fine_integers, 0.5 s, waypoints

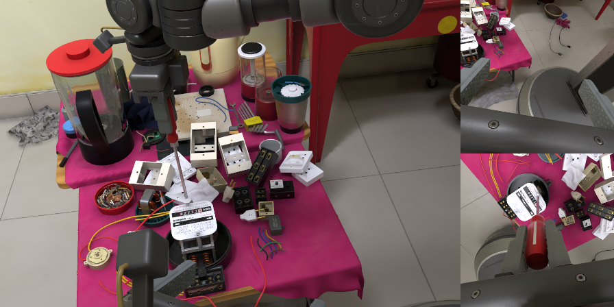R 459 -380 304, 0 0 -100, -25 -97 0, 20. L 369 45 428, -45 -74 -49, -87 50 5, 110. Camera 371 296 808, -1 -75 -66, -99 8 -9
45919,-37955,30384,31161,-3879,-43,2021,36887,4538,42789,11001,-18349,5781,11000

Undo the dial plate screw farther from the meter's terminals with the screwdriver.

45853,-38094,29585,30828,-6024,-36,0,36919,4539,42810,11000,-18351,5782,11000
